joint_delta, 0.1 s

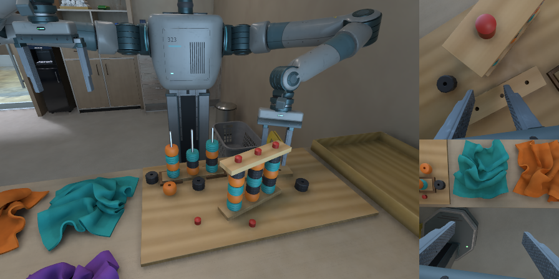R joints 104 68 -77 126 -70 107 -118, 433 -357 312, 0 0 -100, 0 -100 0, 128. L joints 106 53 -124 128 -107 61 -119, 525 262 87, 22 -7 -97, -29 -96 1, 56. Torso joints 693. Base. Camera 1102 -14 495, -87 10 -48, 11 99 2

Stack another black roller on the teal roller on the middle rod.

R501499500499500501500500 L492571498426524460311500 T499 B500500500
